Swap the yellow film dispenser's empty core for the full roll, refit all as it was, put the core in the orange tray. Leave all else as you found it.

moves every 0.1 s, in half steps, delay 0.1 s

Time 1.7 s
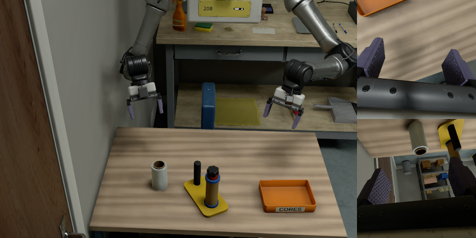C536 R468730577519585451597492524094e447731670 L585728565473592473413489548094e654704635

hold
B505500502
B518500509
B534500517
B546499522
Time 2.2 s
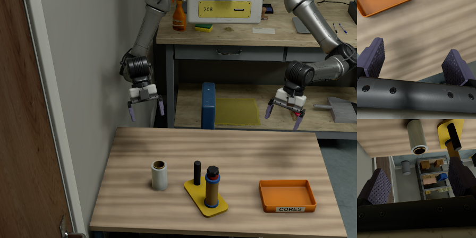C536 R470731572520585451596492526094e447731666 L587729563473592473412488547094e654704633

B551499524
B547498523
B536497519
B520499511
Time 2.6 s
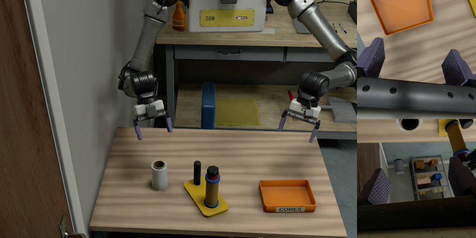C536 R478730545523585452594492532094e449731639 L596728544475592470409489540094e658704620

hold
hold
hold
hold
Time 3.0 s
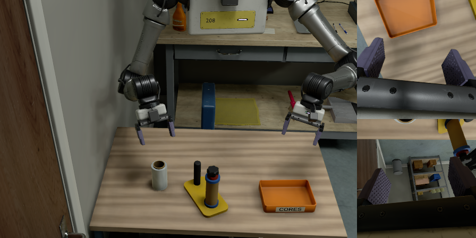C536 R480731542524585453594492533094e449731633 L597729542476592471409488539094e659704618

hold
hold
hold
hold
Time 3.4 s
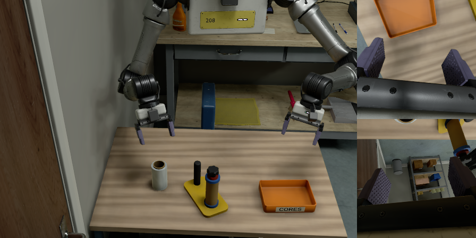C536 R480730542524585453594492533094e449731633 L597728542476592470409489539094e659704618

hold
R507496500507514495468e506500491 L488504501497504502472
R518490497514530488500e501492477 L475510503493508505500
R535480495523546481500e493482459 L455518505491510509500
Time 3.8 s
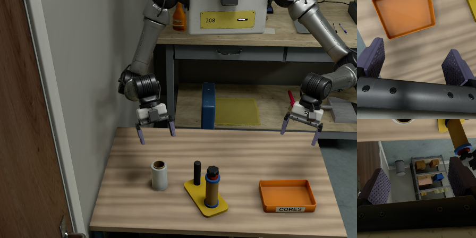C536 R481730542523586454596489526094e450731632 L595729542474592469410488541094e658704618

R549472493528560478500e493472441 L434526507488514511500
R565464491532572475500e501466426 L415534508484518512500
R576458490535582473500e512458413 L408538511482518513500
R581456487536588475500e522454409 L403538512480518514500
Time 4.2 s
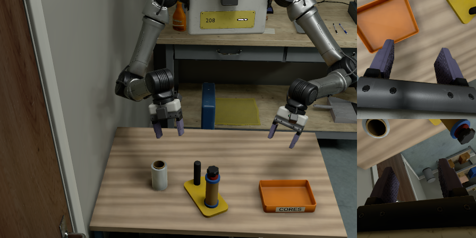C536 R493723540518591463593472476062e449725620 L580735544463586464416486552066e653710619

R582460484534590479500e529448409 L402538513480518514500
R581472480531590481500e535446414 L403538512479518512500
R579488474530592484500e538446422 L403540512478518513500
R571510465528592488500e537446430 L403540512478516513500
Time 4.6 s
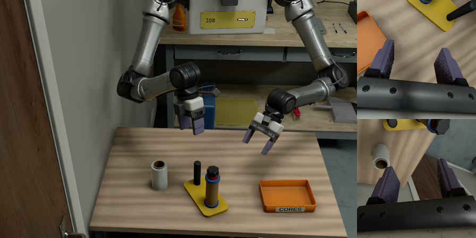C536 R512716535511597477544475414062e457712596 L557745547448574457427488567066e640720621

R562532459528592490500e532448441 L403538512478516513500
R547554455524596493500e531454454 L402538513476516512500
R533566453522596497500e548476471 L404536513476514512500
R520566459519588499500 L413534512480512509500
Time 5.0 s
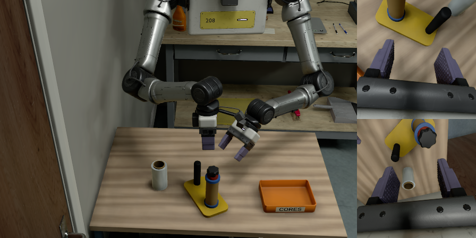C536 R522724527505599489485490402062e463704587 L538752549438563453435493575066e631726623

R516558467516576501500 L429530511481512508500
R508542477511560502500 L449520507485508506500
R505526487508544501500 L469510505489506505500
R501512494504524502500 L487504502
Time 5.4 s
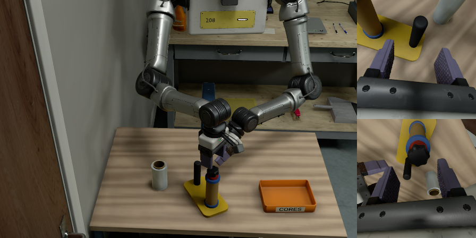C536 R525735521500600499438499421062e475703585 L524757551432553450441499581066e620730625

R503504498 L497502500
L500500500498500501500
hold
L500500500500500500500
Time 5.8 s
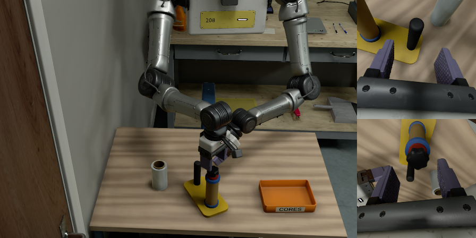C536 R525736520499600500433500426062e477703585 L523757551430551450442500581066e619730625

R500502500500500500486 L500502497500500500473
R499510498 L494508492
R498522497500498500500 L485516486
R499536496500496500500 L471526476
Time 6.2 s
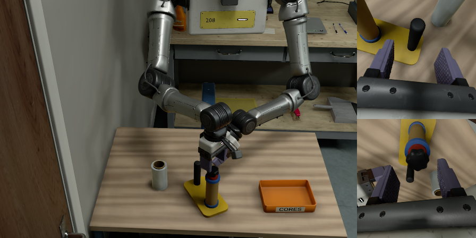C536 R525738520499600500433500426062e477704585 L522759550430551450442500581066e619730625

R499544496499496498500 L464536469
R500538497 L460538467
R500528500500498500500 L462536470
R501516502 L469528477
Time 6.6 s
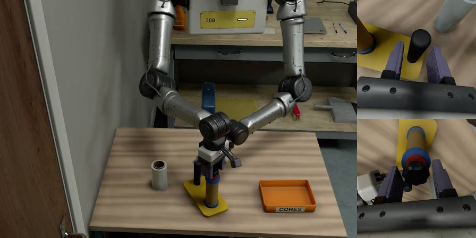C536 R525746519500600500435500424048e478705586 L513767543430551450442500581039e607728618

L479520483
L490510492
hold
hold
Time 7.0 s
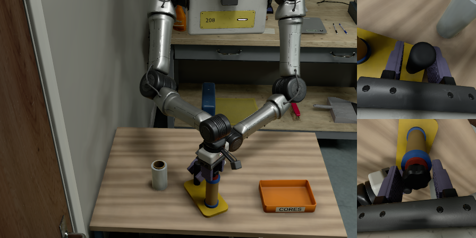C536 R525747519500600500435500424048e479706586 L510770541430551450442500581039e603727616

hold
R499500498500500500482 L498500501502500499481
hold
hold
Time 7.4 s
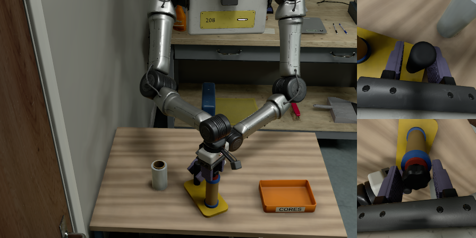C536 R525747519500600500435500424048e478706586 L510770541430552450442500581039e603727616

hold
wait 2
L500500500498500501492
hold
R500500500500494500490
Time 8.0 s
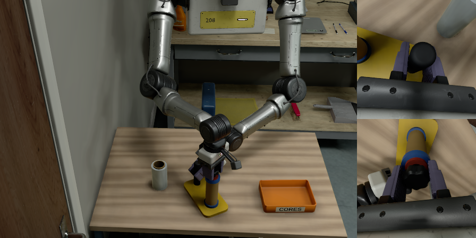C536 R525747519500600500435500424037e479705586 L510770541430552450442500581024e603727616

R500500500500460500500
R500498500500424500500
R500498500500400500500
R500498500500392500500
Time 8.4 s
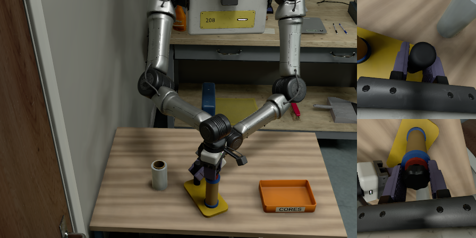C536 R525747519500600500477500403037e476703584 L510770541431552450442500581024e603727616

R500498500500388500500
R501498502500388500500
R501498502500388500500
R501498502500388500500
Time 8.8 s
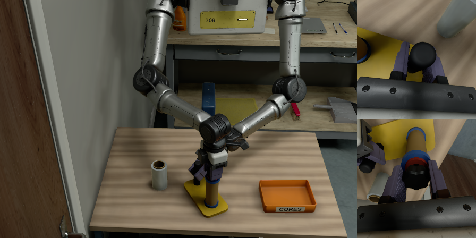C536 R525747519500600500548500412037e473699582 L510770541431552450442500581024e603727616

R500500503500388500500e491488491
R500500503501388502500
R500500503501388502500
R500500503500386500500 L500500500500500500500
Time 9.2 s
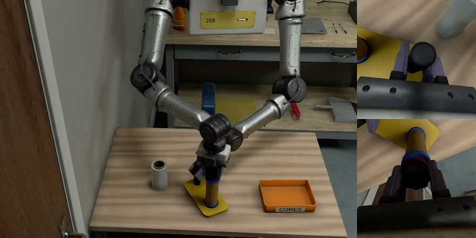C536 R525747519500600500597500476037e471696580 L511770541430551450442500581024e603727616

R500500503500386500500
R500500503501388502500
R498500501500388500500
R497498502500388500500
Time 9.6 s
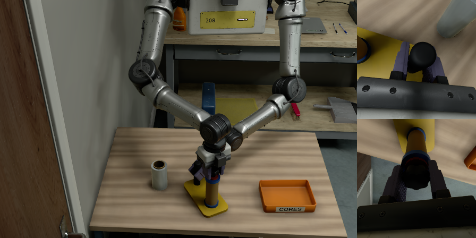C536 R525747519500600500583500556037e470691578 L510770541431552450442500581024e603727616

R497498502500388500500
R498500501500388500500
R498500501500388500500
R498498501500388500500
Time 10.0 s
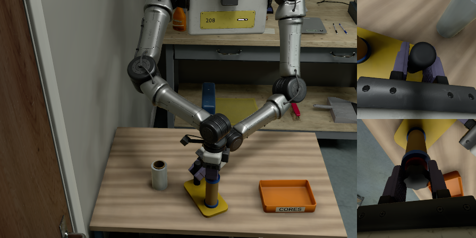C536 R525747519500600500514500599037e468687576 L510770541430552450442500581024e603727616

R498498501500388500500
R498498501500388500500e496492498
R497498500500388500500
R497498500500388500500
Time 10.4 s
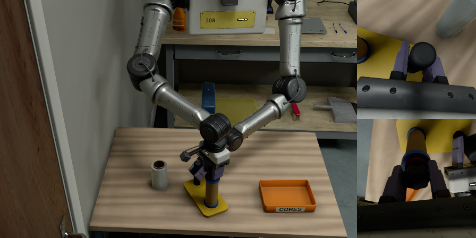C536 R525747519500600500428500569037e468684575 L510770541430552450442500581024e603727616

R497498500500388500500
R499498498500388500500
R499498498500388500500
R499498498500390500500
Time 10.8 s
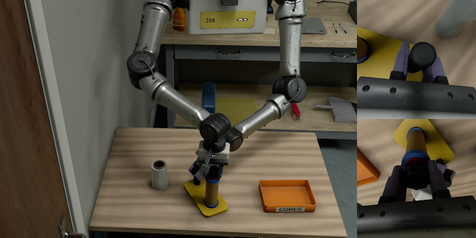C536 R525747519500600500400500504037e468682574 L510770541430552450442500581024e603727616

R500498500500396500500
R500498500500408500500
R500498500500444500500
R500498500500480500500
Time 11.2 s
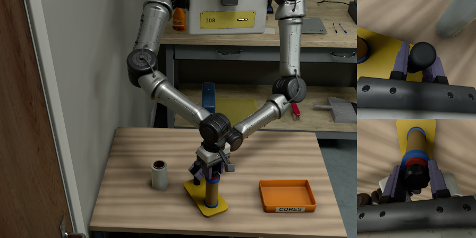C536 R525747519500600500422500438037e467679573 L510770541430552450442500581024e603727616

hold
hold
R500500500500500500510
hold
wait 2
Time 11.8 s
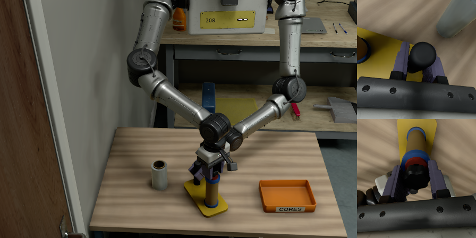C536 R525747519500600500424500435042e467679573 L510770541430552450442500581024e603727616

hold
hold
R502500499500522500500
R502500499500558500500
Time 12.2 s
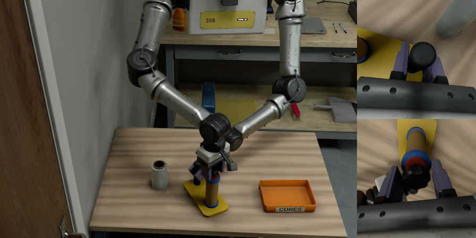C536 R525747519500600500423500436047e467679573 L510770541430552450442500581024e603727616

R500500500500588500500
R500498500500604500500
R500498500500610500500
R500500500500612500500e500518507
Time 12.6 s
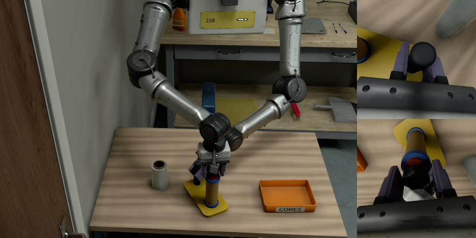C536 R525746519500600500400500498047e468680574 L510770541430552450442500581024e603727616

R500502500500612500500
R500502500500612500500
R500500500500612500500
R500500500500612500500
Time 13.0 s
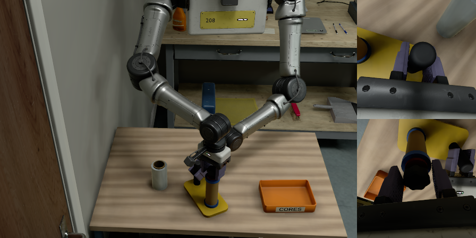C536 R525747519500600500431500572047e468684575 L510770541430552450442500581024e603727616

R500498500500612500500
R500500500500612500500
R500500500498612501500
R500500500498612501500
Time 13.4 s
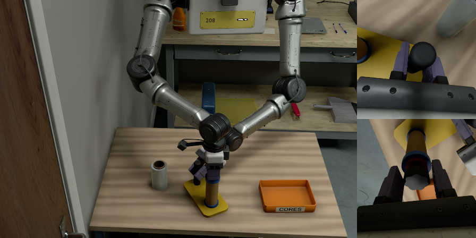C536 R525747519500600500507500600047e468686576 L510770541430551450442500581024e603727616

R502500499500612500500e505522511
R500502500500612500500
R500500500500612500500
R500498500500612500500
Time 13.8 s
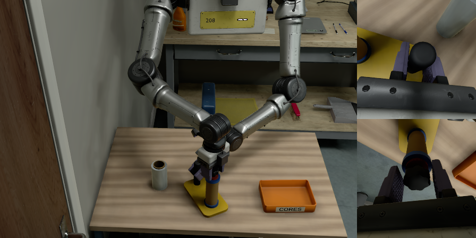C536 R525747519500600500579500562047e469690578 L510770541430551450442500581024e603727616

R502500499500612500500
R502500499500612500500
R500500500500612500500
R500500500500612500500
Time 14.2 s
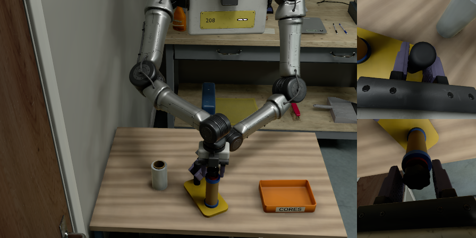C536 R525747519500600500598500483047e470694579 L510770541430551450442500581024e603727616

R500500500500610500500
R500500500500610500500e514524512
R500500500500612500500
R500500500501614502500
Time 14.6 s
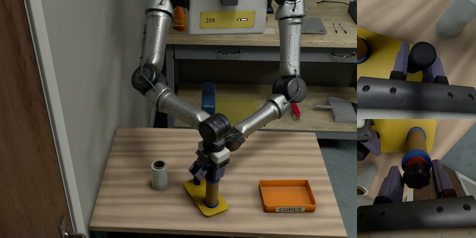C536 R525747519501600500554500416047e472698581 L510770541430551450442500581024e603727616

R499500498501612502500
R502500499500612500500
R501502502498608501486
R500500500498600501500
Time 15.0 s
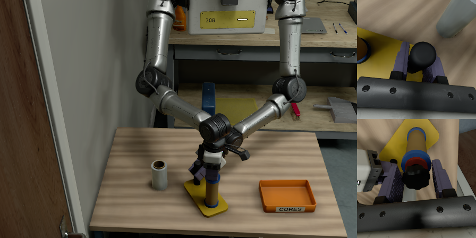C536 R525747519500600500474500403047e475702584 L510770541430551450442500581024e603727616

R500500500500574500500
R502498499500536500500
R499500498
hold
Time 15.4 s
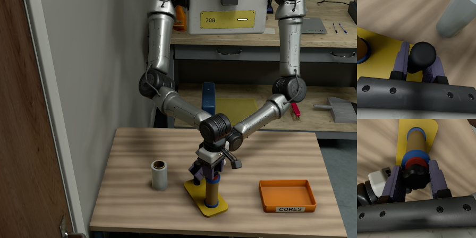C536 R525747519500600500435500424038e478705586 L510770541430551450442500581024e603727616

R499500498500478500500
R499500498500442500493
R499500498500412500500
R500500500500396500504
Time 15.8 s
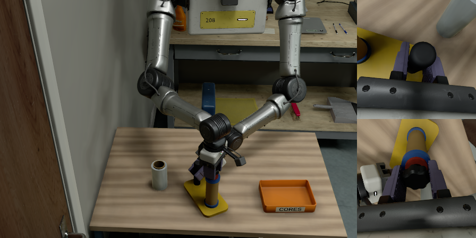C536 R525747519500600500459500409038e477704585 L510770541430551450442500581024e603727616

R500500500500390500500e488484489
R500500500500388500500
R500500500500388500500
R500500500500388500500
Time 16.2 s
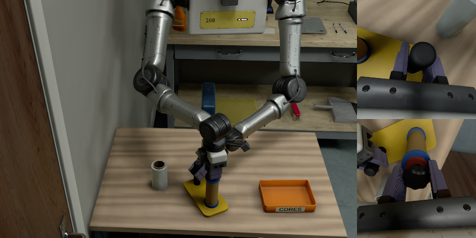C536 R525747519500600500539500408038e473700583 L510770541430551450442500581024e603727616

R500500500500388500500
R500500500500386500500
R498500501500388500500
R498500501500388500500
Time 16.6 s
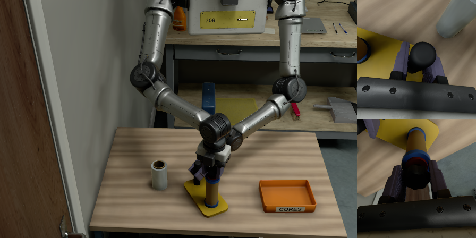C536 R525746519500600500597500477038e470694579 L510770541430551450442500581024e603727616

R498500501500388500500
R498500501500388500500
R498500501500388500500e494490495
R498500501500388500500
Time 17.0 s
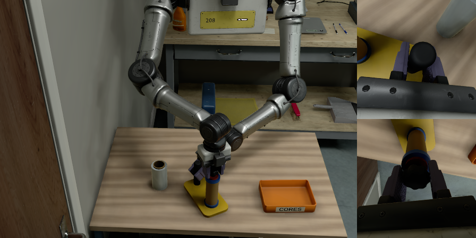C536 R525746519500600500588500547038e469691578 L510770541430551450442500581024e603727616

R498500501500388500500
R498500501500388500500
R497500500500388500500
R497500500500388500500
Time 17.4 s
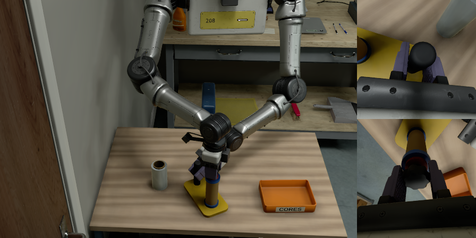C536 R525746519500600500524500597038e468688576 L510770541430551450442500581024e603727616

R497500500500388500500
R497500500500388500500
R497500500500388500500
R497500500500388500500
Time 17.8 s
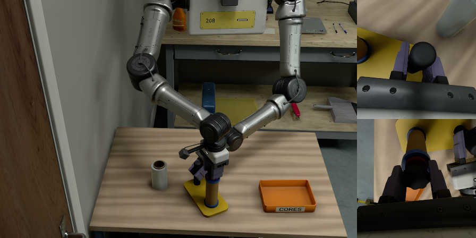C536 R525746519500600500445500583038e468684575 L510770541430552450442500581024e603727616

R499500498500388500500
R499500498500388500500
R499500498500388500500
R499500498500388500500
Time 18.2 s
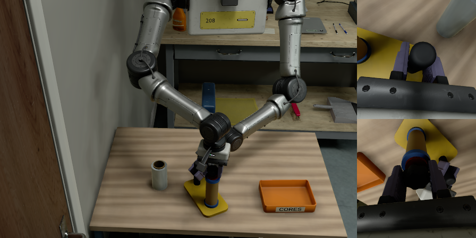C536 R525746519500600500401500515038e467681574 L510770541430551450442500581024e603727616

R499500498500392500500
R500500500500398500500
R500500500500424500500
R500500500500464500500
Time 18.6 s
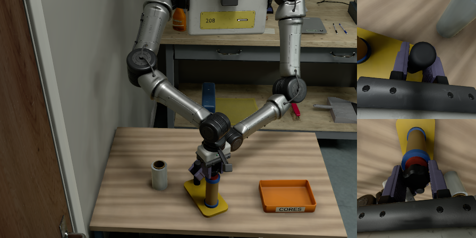C536 R525746519500600500418500442038e467679573 L510770541430551450442500581024e603727616

hold
hold
R500500500500500500510
R500500500500500500509
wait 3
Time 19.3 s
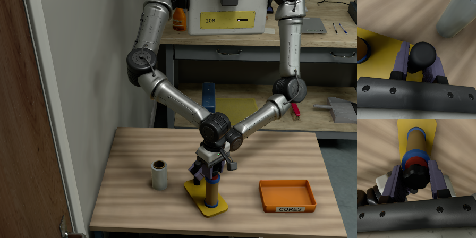C536 R525746519500600500424500435038e467679573 L510770541430551450442500581024e603727616

hold
R500500500500506500500
R500500500500538500500
R500500500500574500500e501512504
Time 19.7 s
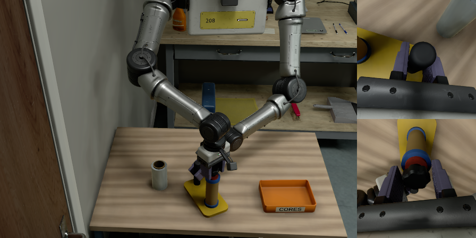C536 R525746519500600500423500437047e467679573 L510770541430551450442500581024e603727616

R502500499500598500500
R502500499500608500500
R499500498500612500500
R499500498500612500500
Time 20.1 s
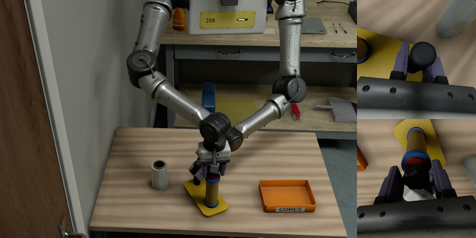C536 R525746519500600500400500508047e467681574 L510770541430551450442500581024e603727616

R500500500500612500500
R501500502500612500500
R500500500500612500500
R500500500500612500500e501520509
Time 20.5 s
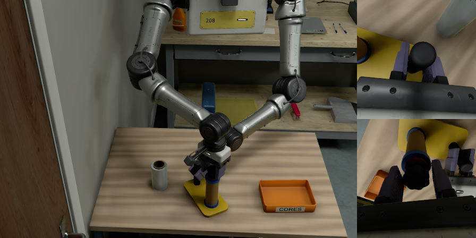C536 R525746519500600500439500579047e468684575 L510770541430551450442500581024e603727616

R500500500500612500500
R500500500500612500500
R499500498500612500500
R502500499500612500500
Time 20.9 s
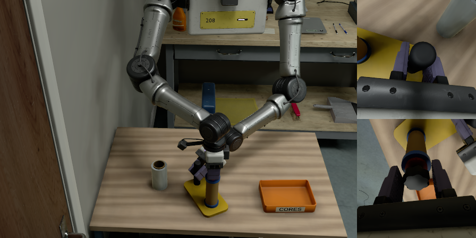C536 R525746519500600500507500600047e468687576 L510770541430551450442500581024e603727616

R500500500500612500500
R500500500500612500500
R499500498498612501500
R502500499500612500500
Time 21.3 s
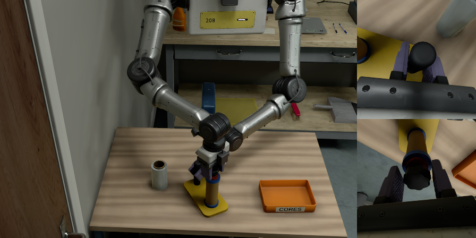C536 R525746519500600500579500562047e468690577 L510770541430551450442500581024e603727616

R503500500500612500500e510522510
R500500500500612500500
R500500500500612500500
R499498498500612500500
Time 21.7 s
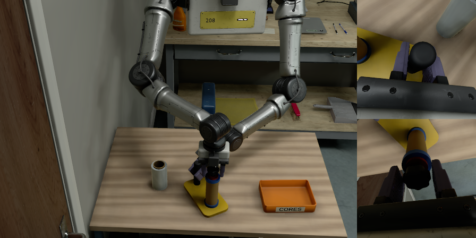C536 R525746519500600500599500483047e470694579 L510770541430551450442500581024e603727616

R500500500500612500500
R500500500501612502500
R502500499500612500500
R502500499500612500500e516524513
